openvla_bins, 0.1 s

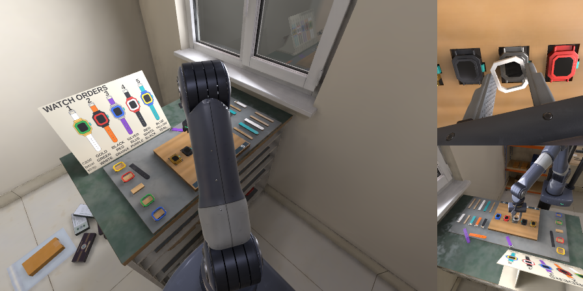R -98 -32 862, 0 70 71, 50 -62 61, 39. Base. Head -43 46. Camera 1530, 0 -69 -72

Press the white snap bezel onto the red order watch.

139 120 136 129 138 138 72 128 128 128 128 128
